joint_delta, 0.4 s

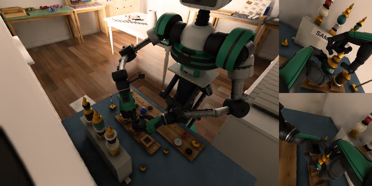R joints 58 30 -59 92 75 -63 -2, 495 14 132, -19 17 -97, 58 81 2, 20, tips 17 22 107, 17 71 108, 6 43 74, -9 39 64, -21 39 59. L joints 3 25 -28 109 20 -21 80, 496 19 95, 31 -89 -33, -94 -33 1, 38, tips 15 -16 124, 24 -70 126, 6 -69 125, -10 -43 56, -22 -42 51. Torso joints 294. Base. Camera 797 381 702, -50 -56 -66, -75 66 1

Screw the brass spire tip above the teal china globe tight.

R586351501208705275002499t500500500i500500500m500500500r500501501l500500500 L499500500502499499500485t504469492i498519494m500514495r500500500l501501501 B500500500
